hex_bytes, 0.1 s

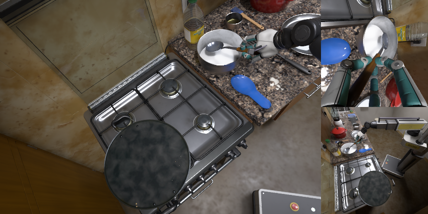R 221 653 555, -47 74 48, 20 -44 87, 12, tips 0 -15 146, 9 5 146, -15 7 146. Camera 809, -15 88 45, 99 17 0

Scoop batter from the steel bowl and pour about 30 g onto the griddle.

8057FE84E8407B8800FFF80080C7F9800800800800800800
